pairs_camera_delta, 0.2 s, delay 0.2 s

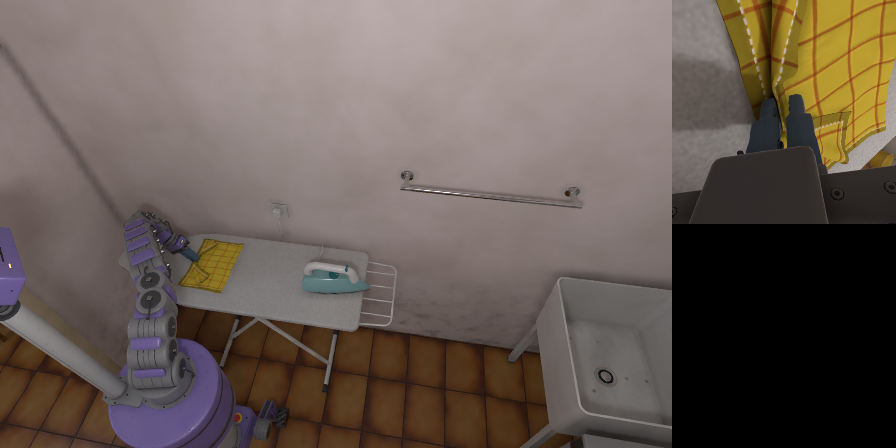R -627 151 1856, 58 61 54, 77 -21 -60, 10. Base. Camera 2419, -3 -63 -78

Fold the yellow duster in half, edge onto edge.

position x=+0 y=+0 z=+0 grip=+8 | base forward=+0 left=+0 turn_left=+0.0
